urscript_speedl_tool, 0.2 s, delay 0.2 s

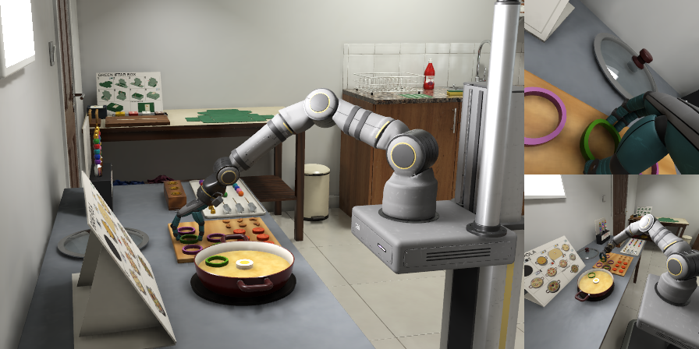R -202 595 1664, 0 100 0, -99 1 13, 48, tips 13 9 104, 18 70 105, 3 70 105. Base. Camera 1424, 0 24 97, 100 0 0

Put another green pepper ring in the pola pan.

speedl(in_tool([0.106, -0.095, -0.158, -0.01, 0.00, 0.22]), a=5)
rq_move(150)
set_thumb([0.000, 0.000, 0.000])
set_index([0.000, 0.000, 0.000])
set_middle([0.000, 0.000, 0.000])
set_base([0.000, 0.000, 0.00])
